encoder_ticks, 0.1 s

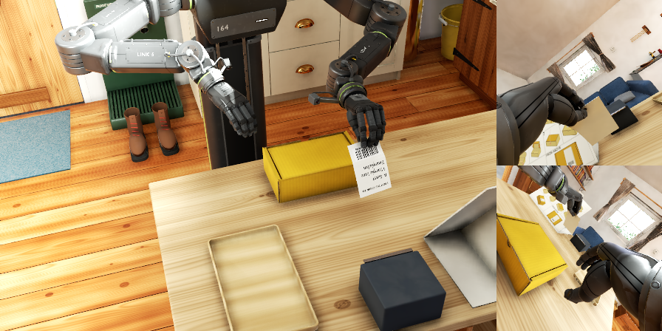R joints 80 59 -86 124 39 -51 59, 528 -132 155, 28 14 -95, 87 38 31, 48, tips 12 9 104, 17 70 105, 3 70 105, -11 70 102, -23 72 91. L joints 73 27 -80 81 -9 -47 91, 736 70 192, 73 -14 -67, -68 -1 -73, 0, tips 13 -35 103, 17 -44 105, 3 -43 104, -10 -42 102, -23 -41 92. Torso joints 670. Base. Camera 1580 -403 896, -76 20 -62, 30 95 -7
2958,2715,1071,3463,2496,1466,2714,48,12,9,104,17,70,105,3,70,105,-11,70,102,-23,72,91,2873,2353,1140,2972,1951,1513,3086,0,13,-35,103,17,-44,105,3,-43,104,-10,-42,102,-23,-41,92,670,0,0,2048

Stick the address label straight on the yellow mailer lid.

2957,2711,1069,3452,2499,1471,2710,48,12,9,104,17,70,105,4,69,105,-11,70,102,-23,72,92,2873,2347,1139,2957,1951,1522,3087,0,13,-42,101,17,-37,102,4,-39,102,-10,-42,101,-23,-41,92,670,-30,-2,2056
